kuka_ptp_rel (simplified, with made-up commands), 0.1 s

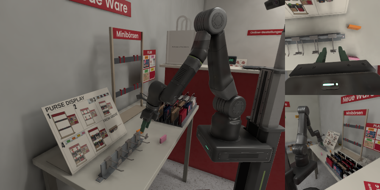R joints -18 32 111 -30 28 73, 507 35 114, 27 -15 -95, -49 -87 0, 40. Torso joints 524. Base. Camera 534 813 524, -2 -96 -29, -100 2 1

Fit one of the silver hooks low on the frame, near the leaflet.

PTP_REL {A1 0.07, A2 0.08, A3 0.07, A4 -0.14, A5 -0.15, A6 0.10}
